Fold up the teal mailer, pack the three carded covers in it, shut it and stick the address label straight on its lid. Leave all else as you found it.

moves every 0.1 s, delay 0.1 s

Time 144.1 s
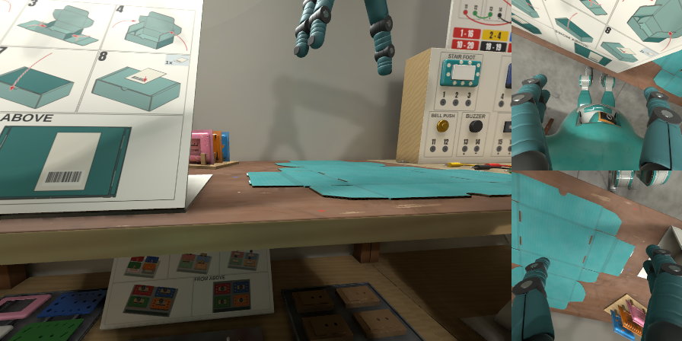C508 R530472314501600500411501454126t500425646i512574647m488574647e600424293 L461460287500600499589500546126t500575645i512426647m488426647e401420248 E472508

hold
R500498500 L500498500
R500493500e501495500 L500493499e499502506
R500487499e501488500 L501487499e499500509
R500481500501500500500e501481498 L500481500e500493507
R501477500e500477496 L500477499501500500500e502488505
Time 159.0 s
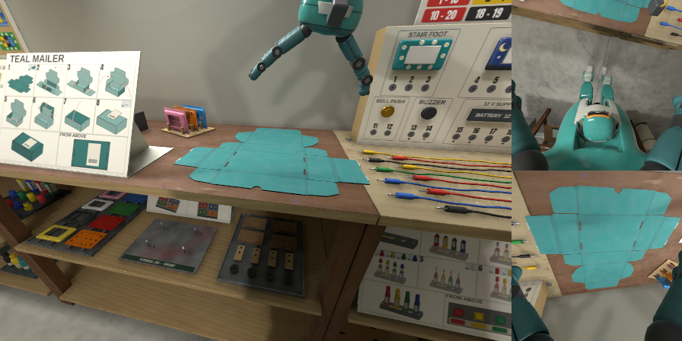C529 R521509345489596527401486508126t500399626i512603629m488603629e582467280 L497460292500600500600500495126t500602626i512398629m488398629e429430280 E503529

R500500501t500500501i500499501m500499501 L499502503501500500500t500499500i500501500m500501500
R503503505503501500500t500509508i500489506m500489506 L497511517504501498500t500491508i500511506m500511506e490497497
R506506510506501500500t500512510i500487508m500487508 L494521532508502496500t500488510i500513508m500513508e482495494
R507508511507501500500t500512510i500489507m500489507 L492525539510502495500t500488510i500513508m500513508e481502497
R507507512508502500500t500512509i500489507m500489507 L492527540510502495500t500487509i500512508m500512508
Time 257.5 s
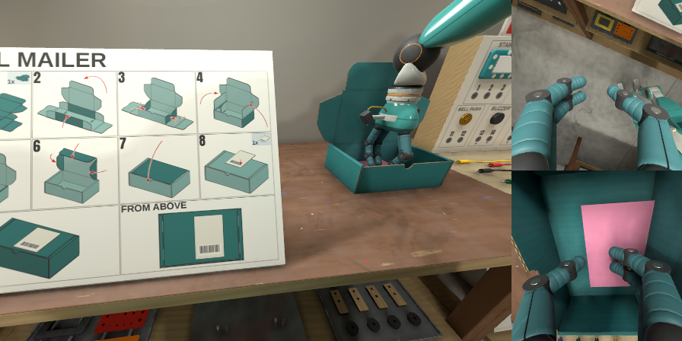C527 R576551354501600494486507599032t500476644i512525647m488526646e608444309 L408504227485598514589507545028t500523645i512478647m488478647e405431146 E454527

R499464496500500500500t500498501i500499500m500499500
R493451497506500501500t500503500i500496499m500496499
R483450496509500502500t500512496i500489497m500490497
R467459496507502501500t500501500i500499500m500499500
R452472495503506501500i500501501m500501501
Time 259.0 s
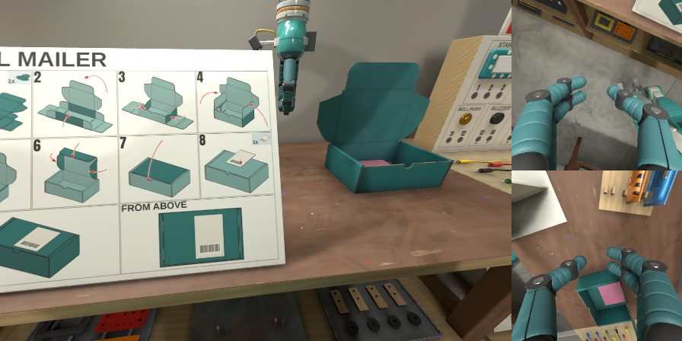C527 R512516359501600500513500599027t500477646i512521647m488522646e584464330 L408504227485598514589507545028t500523645i512478647m488478647e405431147 E454527

R460504524501505500500
R460505524501506500500
R465509526501505500500
R470516530501504500500
R475521532501504500500
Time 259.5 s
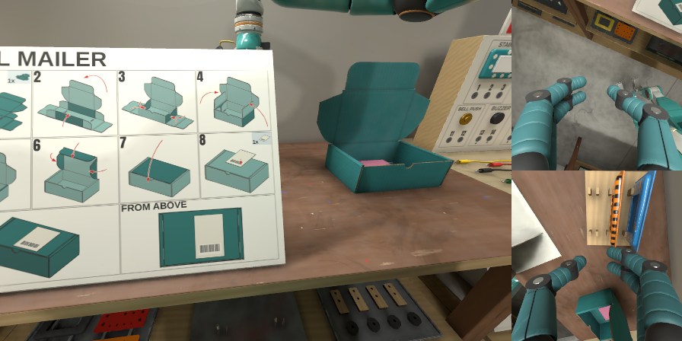C527 R492518373500600500522500598027t500477646i512521647m488522647e558471336 L408504227485598514589507545028t500523645i512478647m488478647e405431147 E454527

R477522532501504500500
R483516524501503500500
R492508511
hold
hold
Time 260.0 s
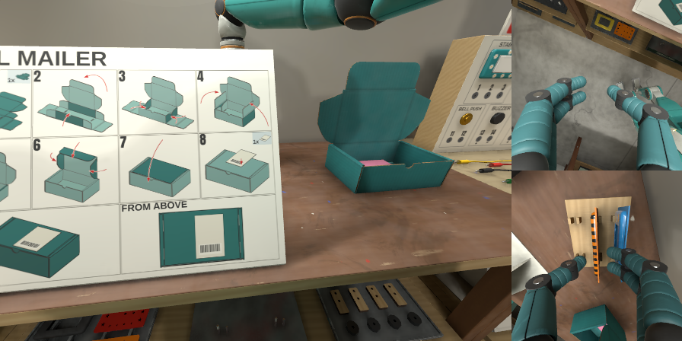C527 R482525384500600500527500596027t500477646i512521647m488522647e537474334 L408504227485598514589507544028t500523645i512478647m488478647e405431147 E454527

hold
hold
R500514500t500505500i500495500m500495500
R501527500
R501529500t500506500i500495500m500495500
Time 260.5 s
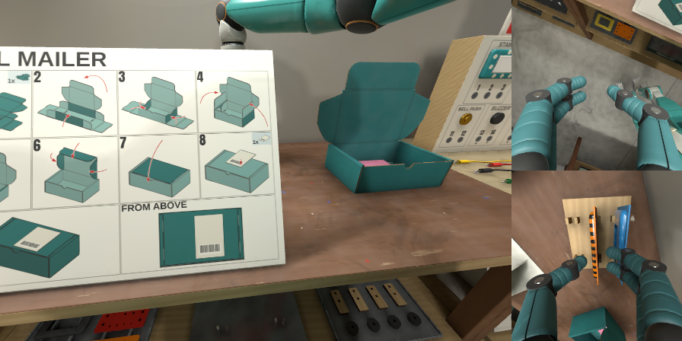C527 R483530384500600500527500596023t500479646i512519647m488520647e538475334 L408504227485598514589507545028t500523645i512478647m488478647e405431147 E454527

R500520500t500505500i500495500m500495500
R499510499t500505500i500495500m500495500
Rt500505500i500495500m500495500
Rt500505500i500495500m500495500
Rt500506500i500495500m500495500
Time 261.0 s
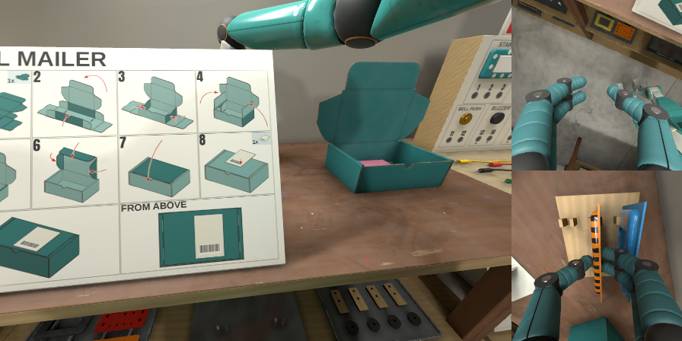C527 R483537384500600500527500596008t500487646i512512647m488513647e538480333 L408504227485598514589507545028t500523645i512478647m488478647e405431147 E454527

Rt500501500i500499500m500499500
R501498501t500511494i500491496m500492496
R500490501t500521488i500483492m500484492
R500477500t500528483i500478488m500479489
R499464498e502480502
R501460495i500478489m500479490e505478502
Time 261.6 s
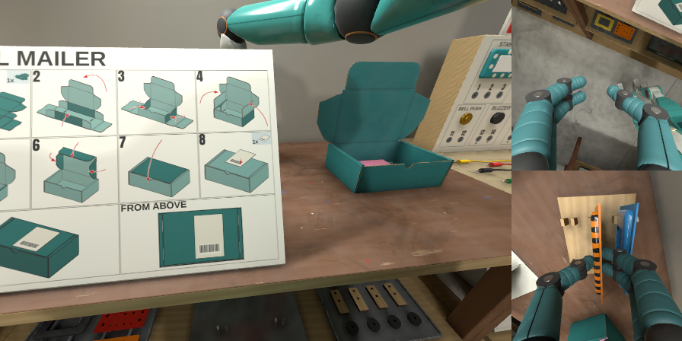C527 R483532384500600500527500596004t500490645i512511647m488511646e538477333 L408504227485598514589507544028t500523645i512478647m488478647e405431146 E454527

R510470488501498500500t500526485e524487504
R521486479501497500500e544496505
R530493474502496500500
R532492470502496500500
R533491468502496500500
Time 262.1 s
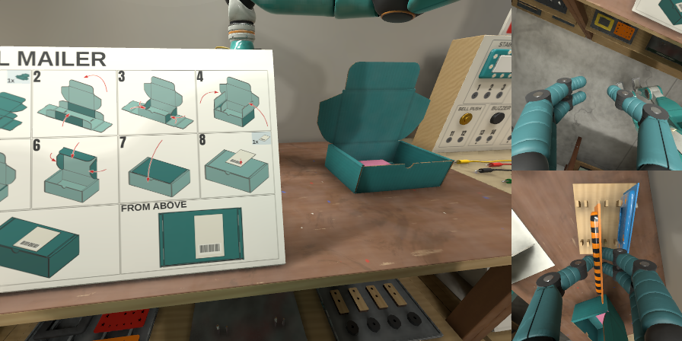C527 R491519376500600503523497597003t500490645i512510646m488511646e554471336 L408504227485598514589507544028t500523645i512478647m488478647e404431146 E454527

R533492468502495500500
R534492468502495500500
R534492468503496499500
R533491469503496499500
R534491469502495500500
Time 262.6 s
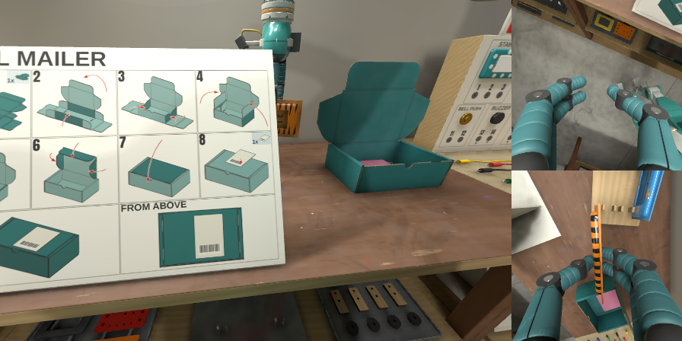C527 R509515359500600509515491598003t500490645i512510646m488511646e580465331 L408504227485598514589507544028t500523645i512478647m488478647e405431146 E454527

R539494478503494500500
R547499493504493499500
R553502503505492499500
R554501506505491500500
R554501506505491500500e525454453
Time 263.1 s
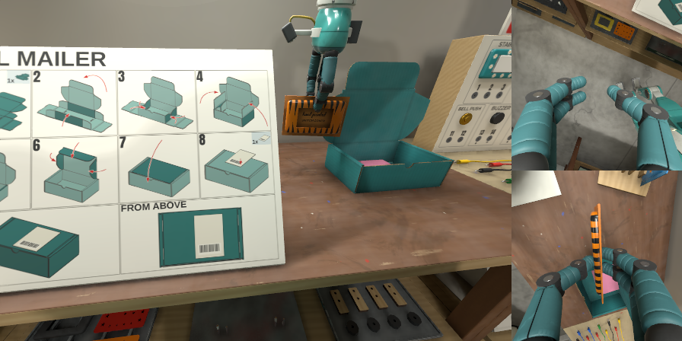C527 R532514351499599516504484599003t500490645i512510646m488511646e603448316 L408504227485598514589507544028t500523645i512478647m488478647e405431146 E454527

R555501506506491499500e519461454
R554501506506492499500
R555503506506492499500
R551510508509494500500
R544523509514497501500
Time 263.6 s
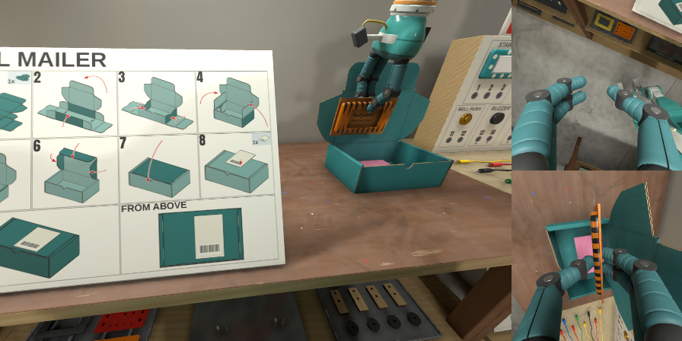C527 R562515355496596526488474596003t500490645i512510646m488511646e613428292 L408504227485598514589507545028t500523645i512478647m488478647e405431147 E454527

R531531508516499501500
R516532507514500501500
R507531506511500501500e505515511
R503529504509500501500e510522512
R501525503507500501500e509521511
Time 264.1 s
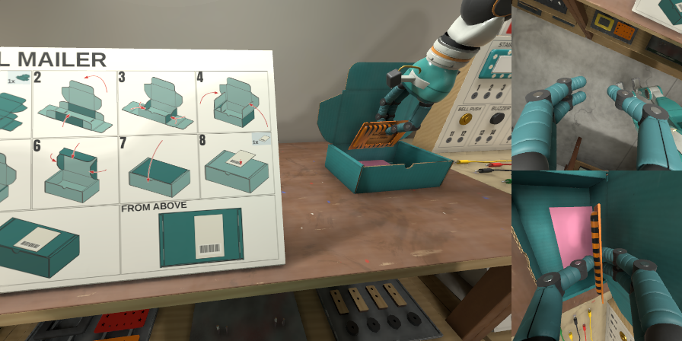C527 R576530359493588548487452587003t500490645i512510646m488511646e614427289 L408504227485598514589507544028t500523645i512478647m488478647e405431147 E454527

R500519501506500501500
R500515499505500500500
R499510499501500500500
R500508501497500499500
R500507501495500499500
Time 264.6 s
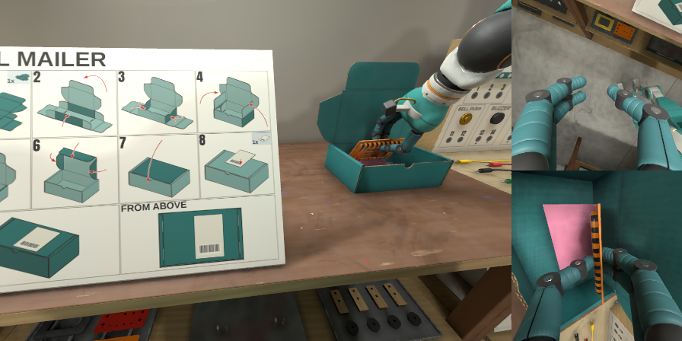C527 R575540360492583555488444582003t500490645i512510646m488511646e617435293 L408504227485598514589507544028t500523645i512478647m488478647e405431147 E454527

R500507500494500499500
R500505500
hold
hold
R500502500
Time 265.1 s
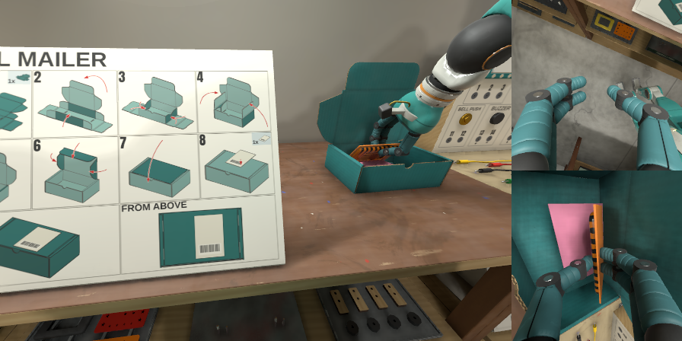C527 R576542360493586550487449585004t500489645i512510646m488510646e615435296 L408504227485598514589507545028t500523645i512478647m488478647e405431147 E454527

R500503500498500500500t500521489i500484493m500484493
R501507498492500499500t500507497i500494498m500494498
R501512496485500498500t500499500i500501500m500501500
R501512497481500497500t500499499i500503500m500503500
R500510498481500497500t500500499i500504501m500505501
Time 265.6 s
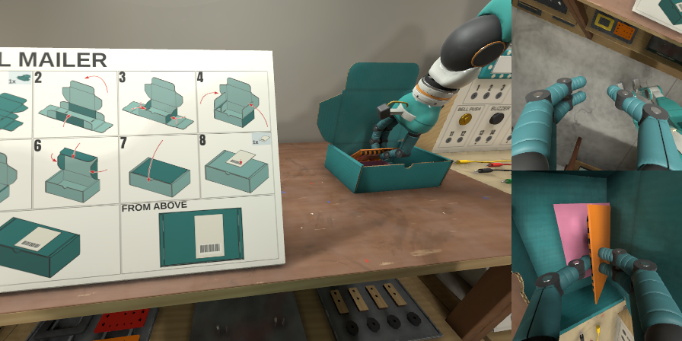C527 R576544359494591541486459590007t500485647i512510645m488509645e613435299 L408504227485598515589507545028t500523645i512478647m488478647e405431147 E454527

R499507497480500498500t500500498i500504500m500504500
R499506497480500498500t500495498i500509500m500509500
R499506496480500498500i500508500m500509500
R499506495480500498500t500498498i500508501m500509501
R499503495483500498500t500500498
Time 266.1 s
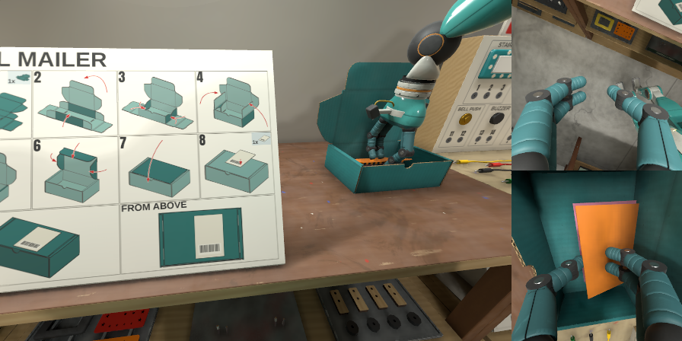C527 R576548356499600508485492599028t500476646i512521646m488520646e610441306 L408504227485598514589507545028t500523645i512478647m488478647e405431147 E454527

R499497495487500498500t500500499i500501501m500501501
R500480495494500499500t500505499i500496499m500496499
R499464497502500500500t500501501i500497500m500497500
R490456497507500501500t500504500i500494499m500495499
R479457496509500501500t500512496i500489497m500489497
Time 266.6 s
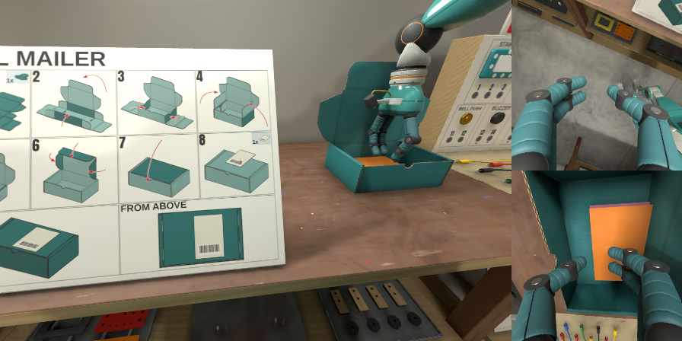C527 R576540354501600491485509598027t500478644i512522646m488523646e610441306 L408504227485598514589507545028t500523645i512478647m488478647e405431146 E454527

R462466495507504501500t500499500i500501500m500500501
R449475494503507501500t500496502i500504501m500503501
R442480493500509501500
R442480495500509501500t500497501
R441484500500508501500
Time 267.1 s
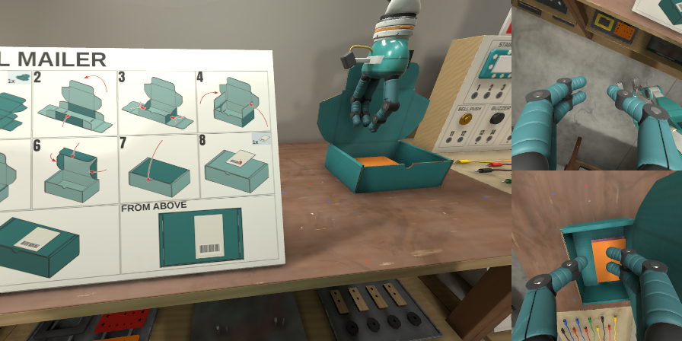C527 R555523351500600501494499600026t500478645i512521646m488521646e610439305 L408504227485598514589507545028t500523645i512478647m488478647e405431147 E454527

R440488507501508501500
R439491510500508501500
R441492512500508501500e459530535
R451496520501507501500
R461500528501506501500
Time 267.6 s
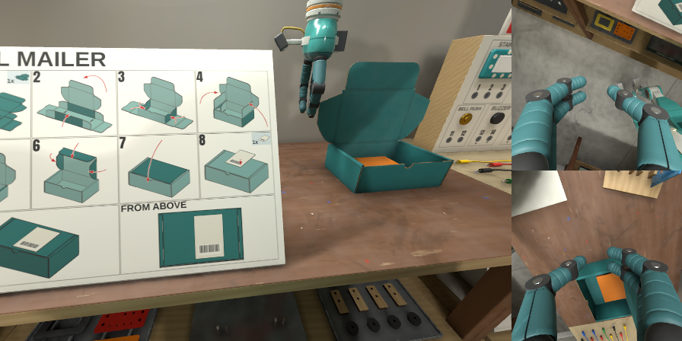C527 R524516354499600503509498600027t500477645i512522646m488522646e594456324 L408504227485598514589507545028t500523645i512478647m488478647e405431146 E454527

R467505531501506500500
R467504532501506500500
R467503532501505501500
R467505533501505501500
R472511537502505501500
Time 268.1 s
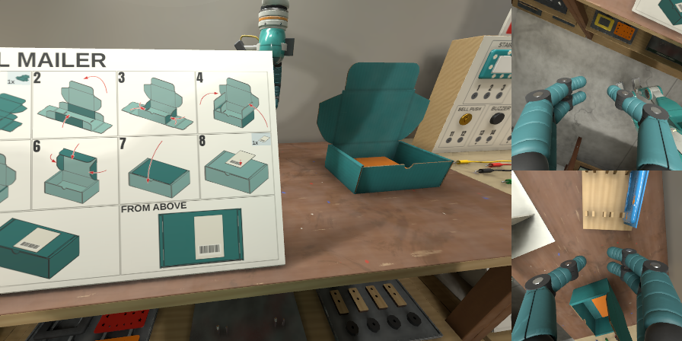C527 R504516371499600504520496598028t500477645i512522646m488522646e571465334 L408504227485598514589507545028t500523645i512478647m488478647e405431147 E454527

R476518541502505500500
R481520538501504500500
R482518533501503501500
R486514528502503501500
R493508516
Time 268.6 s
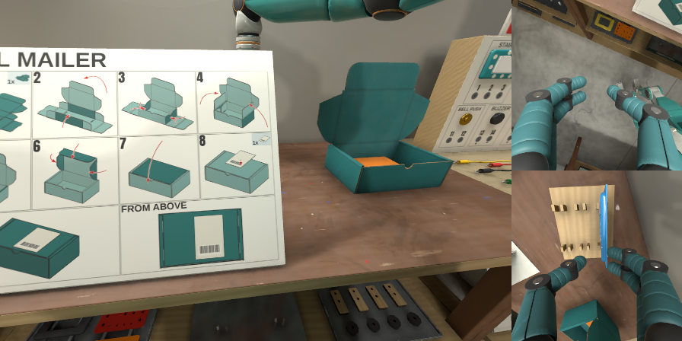C527 R490524390498600504528496596028t500477645i512522647m488522646e545471335 L408504227485598514589507545028t500523645i512478647m488478647e405431147 E454527

hold
hold
hold
hold
R499515500500500498500t500501500i500499500m500499500
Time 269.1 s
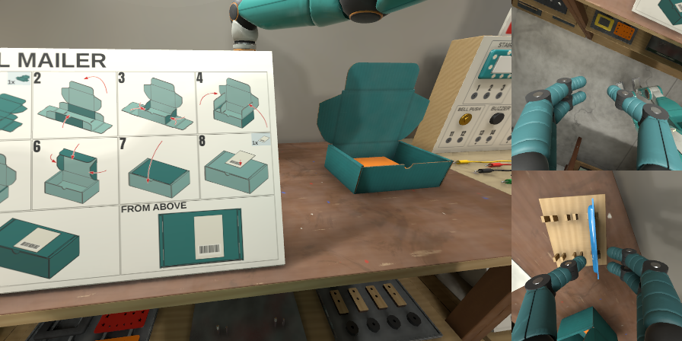C527 R488526394498600506529495595028t500477645i512522646m488522646e538472334 L408504227485598514589507544028t500523645i512478647m488478647e405431147 E454527

R500528499499500497500t500505500i500495500m500495500
R500529499
R500520500t500505500i500495500m500495500
R500510500t500505500i500495500m500495500
Rt500505500i500495500m500495500
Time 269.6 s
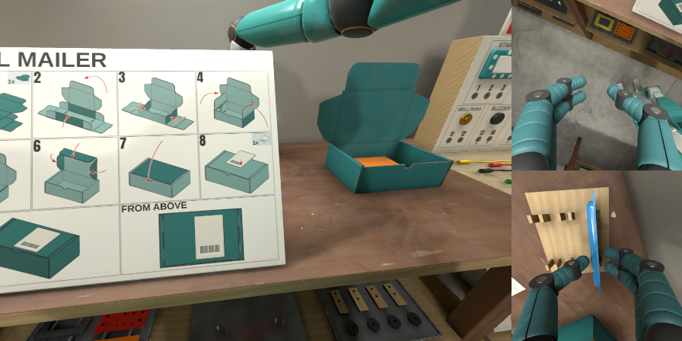C527 R488536394500600505529495596018t500482645i512517647m488517646e535477333 L408504227485598514589507545028t500523645i512478647m488478647e405431147 E454527

R500500500t500505500i500495500m500495500
Rt500505500i500495500m500495500
Rt500505500i500495500m500495500
R500498500t500501500i500499500m500499500
R500489500t500511495i500492496m500492496
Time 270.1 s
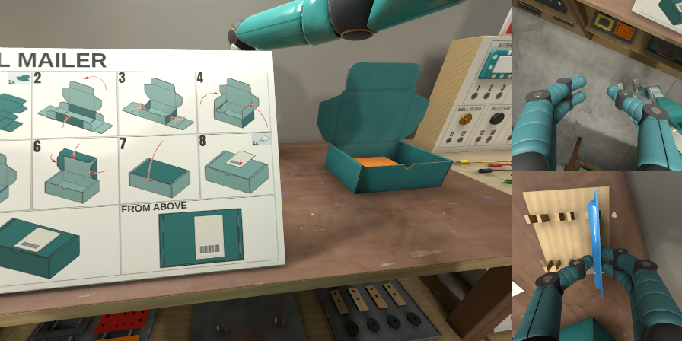C527 R488537394500600505529495596007t500488646i512512647m488512647e535477333 L408504227485598514589507545028t500523645i512478647m488478647e405431147 E454527

R500477500t500521488i500484492m500484492
R499465499t500527483i500479489m500479489
R500460496e507478503
R507471489501499500500t500526485i500479490m500479490
R516487481501498500500
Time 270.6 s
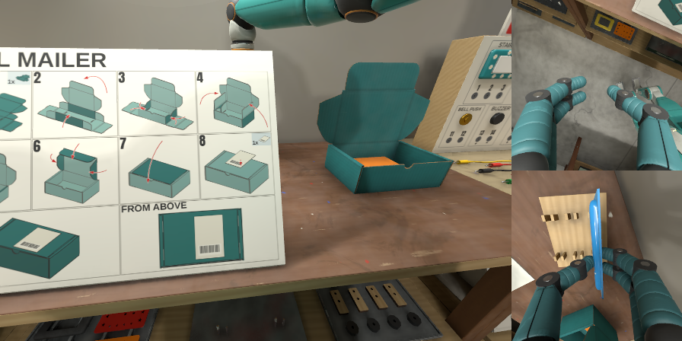C527 R488523393500600506529495596003t500490644i512511646m488511646e537470334 L408504227485598514589507544028t500523645i512478647m488478647e405431147 E454527

R520494477501497500500
R524493472501496500500
R529492465502496499500
R532491461502496499500
R533491460501495500500e552483489
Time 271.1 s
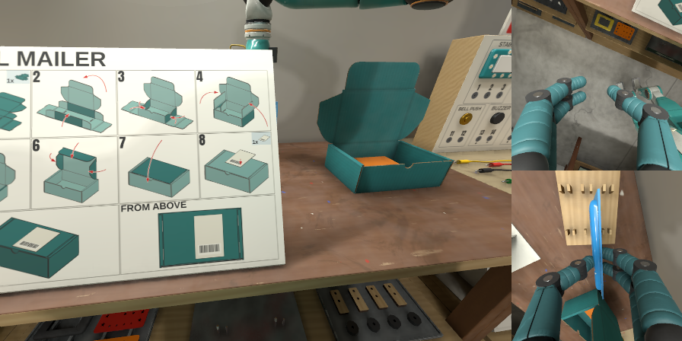C527 R500518379501600509523491597003t500490644i512511646m488511646e564467335 L408504227485598514589507544028t500523645i512478647m488478647e405431146 E454527

R533492460501495500500e548479485
R533492460502495500500
R532491461502495500500
R532493461501495499500
R537495475502494499500
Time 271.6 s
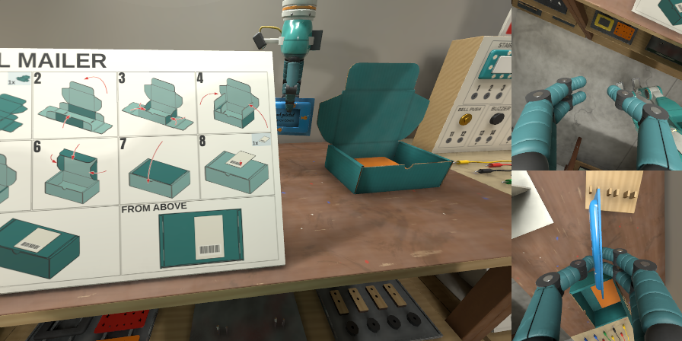C527 R518515358500599514514486598003t500490644i512511646m488511646e590457326 L408505227485598514589507545028t500523645i512478647m488478647e405431147 E454527

R545498493503492500500
R550501503504491500500
R551502505504491499500
R551502506504491499500
R551501506505491499500
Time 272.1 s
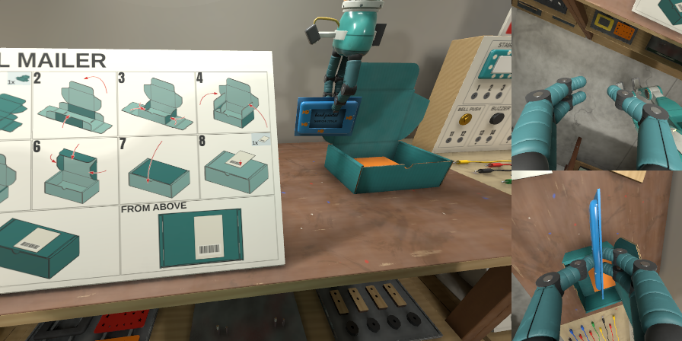C527 R542514353499598520500480598003t500490644i512511646m488511646e608441308 L408504227485598514589507544028t500523645i512478647m488478647e405431147 E454527

R551501506505492499500e516479461
R551502506505492499500t500525486i500478489m500478489
R548510507509494500500
R542520508515497501500
R529528508516499501500
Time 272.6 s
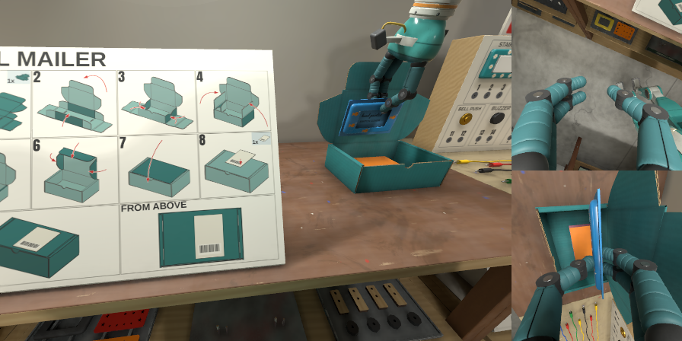C527 R569517356495595530486469594003t500490645i512511646m488511646e616429287 L408504227485598514589507544028t500523645i512478647m488478647e405431146 E454527

R517531508514500501500
R507530507511500501500
R502528504509500501500
R500523502507500501500
R500517500506500501500
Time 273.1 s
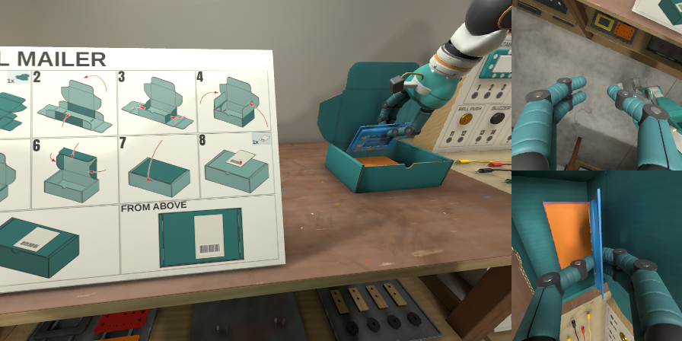C527 R577532360493585551487448584003t500490645i512511646m488511646e617431288 L408504227485598514589507545028t500523645i512478647m488478647e405431146 E454527

R500512499
R499509499499500500500
R500507501495500499500
R500507501494500499500
R500506500495500499500
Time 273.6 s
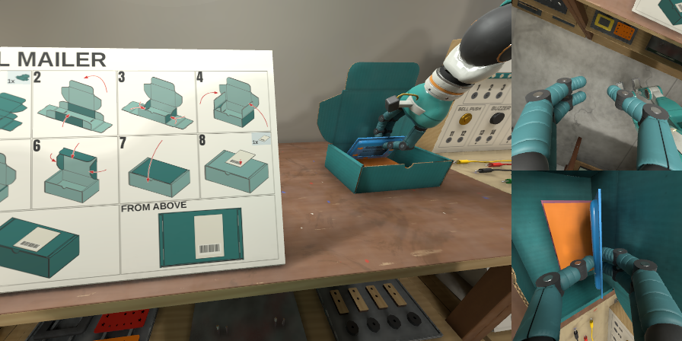C527 R577538360492584553488446583003t500490645i512510646m488510646e617435292 L408504227485598514589507545028t500523645i512478647m488478647e405431147 E454527

R500504500
hold
Ri500480491m500480491
R500502501
R500505500496500499500t500514493i500490496m500490496
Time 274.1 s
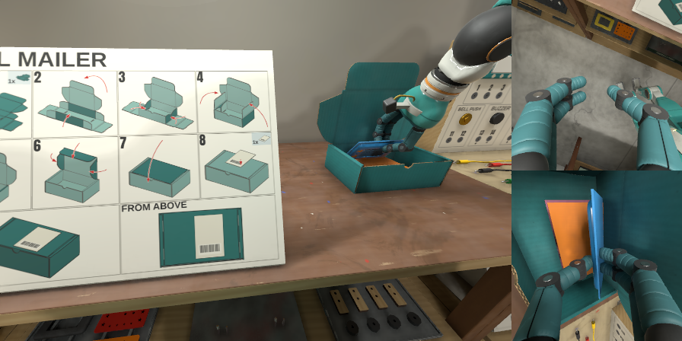C527 R577540360492586550487450585004t500489645i512509645m488510646e616435293 L408504227485598514589507545028t500523645i512478647m488478647e405431147 E454527

R501510497488500498500t500501500i500499500m500499500
R502512497483500497500t500499500i500501500m500502500
R501511498481500497500t500499499i500504501m500504501
R499508498480500498500t500500498i500504500m500504500
R499507497480500498500t500497498i500507500m500508500
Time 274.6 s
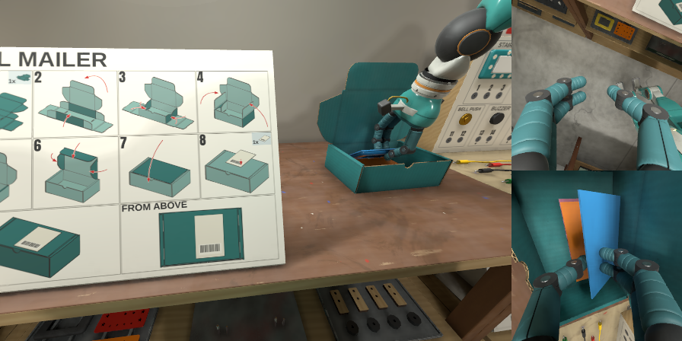C527 R578543359496595531486468594013t500482647i512512646m488512646e613435298 L408504227485598514589507545028t500523645i512478647m488478647e405431147 E454527

R499506496480500498500t500497497i500509500m500509500
R499506495480500498500t500498497i500509501m500509501
R499503495482500498500i500508501m500507501
R499501495485500498500t500499499
R500491495491500499500t500505499i500496499m500496499
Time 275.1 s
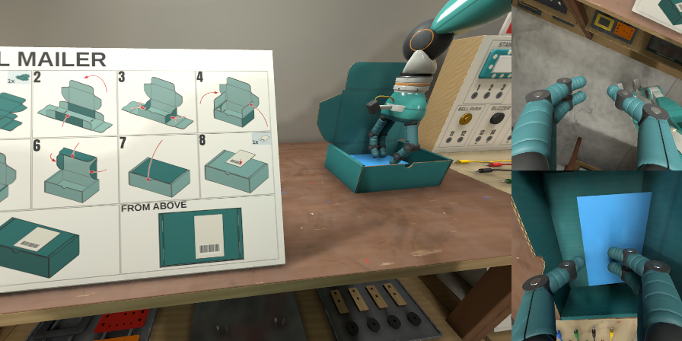C527 R578546356500600497485503599031t500476644i512524646m488524646e610442307 L408504227485598514589507545028t500523645i512478647m488478647e405431147 E454527

R500475497498500500500t500501501i500497500m500497500
R495464497505500500500t500505499i500495499m500495499
R486462496509500501500t500514496i500488497m500488497
R479466495509499501500t500502500i500499500m500498500
R477474495506496501500t500495502i500503501m500503501e506494488
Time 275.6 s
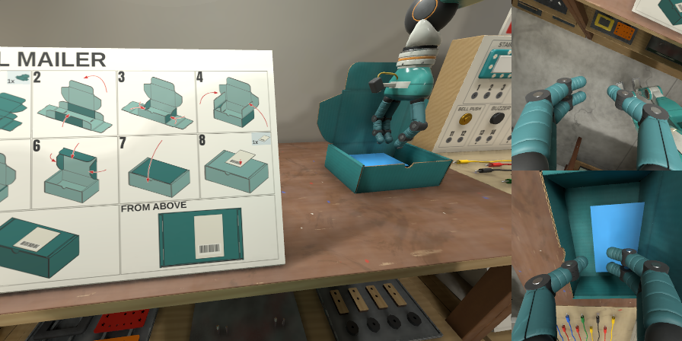C527 R575533354501600497485503599019t500482643i512519645m488519645e612438302 L408504227485598514589507545028t500523645i512478647m488478647e405431147 E454527

R477479494505494501500i500506502
R477481493504494502500m500504501
R477483493504495501500
R475486494504494501500
R474489496504494502500
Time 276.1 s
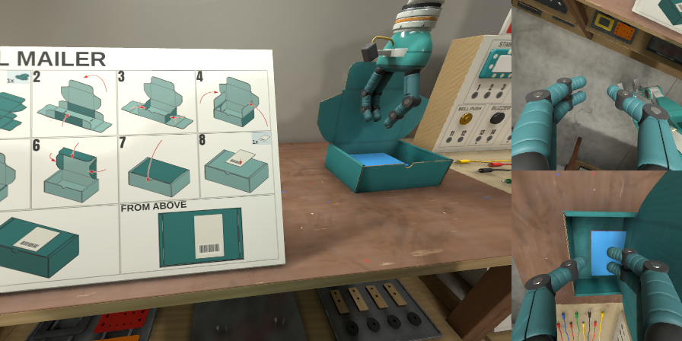C527 R563521350498600507476492597027t500477645i512522646m488521646e614435297 L408504227485598514589507545028t500523645i512478647m488478647e405431147 E454527

R474489496504494501500
R480491496503496501500
R490496498
R497499500
hold
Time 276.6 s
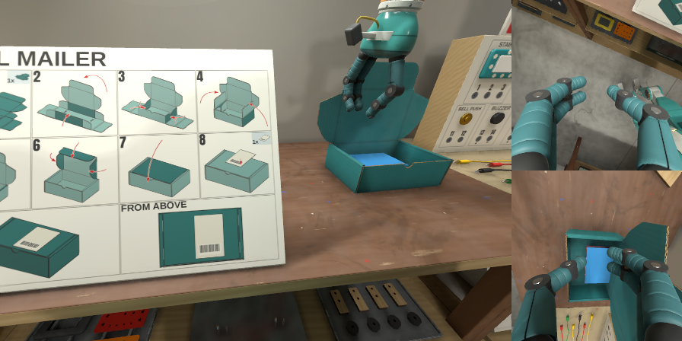C527 R552516348496599513468486594027t500477645i512522646m488522646e613436299 L408504227485598514589507545028t500523645i512478647m488478647e405431147 E454527

hold
B500499499
B499496496
B497492491
B495488486
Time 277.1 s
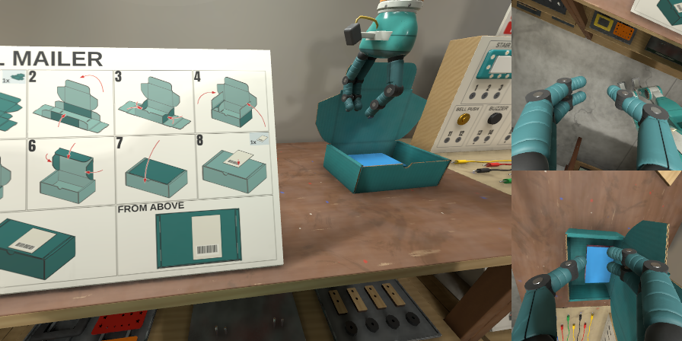C527 R552515349496599513469486594027t500477645i512522646m488522646e613436299 L408504227485598515589507544028t500523645i512478647m488478647e405431146 E454527

B494484481
B493481477
B491477473
B490474470
B489471466
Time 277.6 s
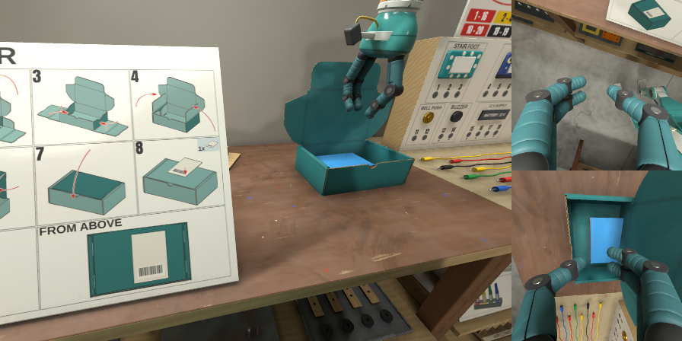C527 R552515349496599513469486594027t500477645i512522646m488522646e611436300 L408504227485598514589507544028t500523645i512478647m488478647e404431145 E454527

B488469463
B487467460
B486465458
B485463457
B485463456
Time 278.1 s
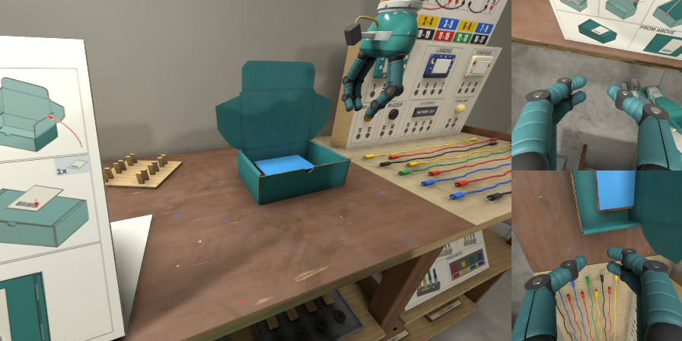C527 R552516349495599513469486594027t500477645i512522646m488522646e610436300 L408504227485598514589507544028t500523645i512478647m488478647e404431144 E454527

B485462455
B485462455
B485463456
B485464456
B486464458
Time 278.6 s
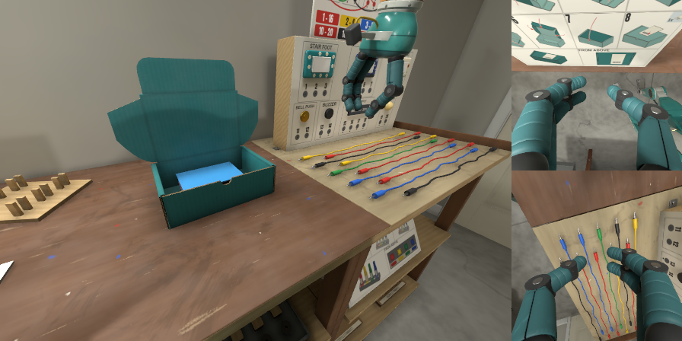C527 R552516349495599513469486594027t500477645i512522646m488522646e610436300 L408504227485598514589507545028t500523645i512478647m488478647e404431144 E454527

B487466460
B487468462
B488471465
B490473468
B491476472
